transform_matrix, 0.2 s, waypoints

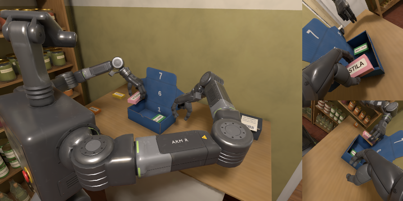R 504 -167 1004, 0 0 -100, -14 99 0, 32, tips 15 23 124, 24 70 125, 6 70 125, -10 41 66, -21 39 60. L 528 156 986, 4 -8 -100, -29 95 -9, 50, tips 15 -12 124, 24 -76 125, 6 -77 125, -10 -42 56, -22 -42 51. Base. Camera -101 -500 1469, 66 57 -49, 66 -75 1
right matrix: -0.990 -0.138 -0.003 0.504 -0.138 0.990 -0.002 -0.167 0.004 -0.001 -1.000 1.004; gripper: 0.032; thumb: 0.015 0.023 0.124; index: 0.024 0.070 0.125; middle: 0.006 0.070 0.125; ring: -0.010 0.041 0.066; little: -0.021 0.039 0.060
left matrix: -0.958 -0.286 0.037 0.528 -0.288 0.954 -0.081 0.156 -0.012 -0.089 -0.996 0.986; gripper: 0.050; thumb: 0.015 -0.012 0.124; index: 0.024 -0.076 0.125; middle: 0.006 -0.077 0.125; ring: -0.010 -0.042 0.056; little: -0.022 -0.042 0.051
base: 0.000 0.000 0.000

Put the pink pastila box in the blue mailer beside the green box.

right matrix: -0.991 -0.131 -0.003 0.503 -0.131 0.991 -0.002 -0.167 0.004 -0.002 -1.000 1.004; ring: -0.010 0.041 0.065
left matrix: -0.994 -0.107 0.021 0.535 -0.109 0.990 -0.087 0.101 -0.011 -0.088 -0.996 0.985; gripper: 0.035; thumb: 0.016 -0.027 0.122; index: 0.023 -0.068 0.124; middle: 0.006 -0.069 0.123; ring: -0.010 -0.041 0.056; little: -0.021 -0.041 0.052
